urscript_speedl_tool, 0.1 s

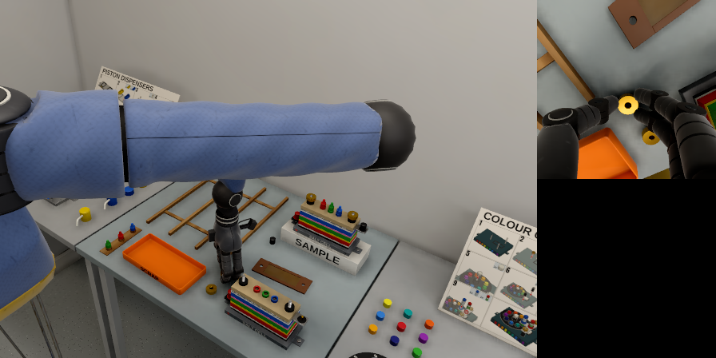R -53 924 891, 1 100 -2, 39 -2 -92, 21, tips 0 -22 176, 15 20 178, -15 21 178. Base. Camera 948, 4 56 83, 100 -7 0

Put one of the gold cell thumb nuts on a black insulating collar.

speedl(in_tool([0.000, 0.000, 0.000, 0.00, 0.00, 0.00]), a=5)
rq_move(247)
set_thumb([0.000, 0.000, 0.000])
set_index([0.000, 0.000, 0.000])
set_middle([0.000, 0.000, 0.000])
set_base([0.000, 0.000, 0.00])
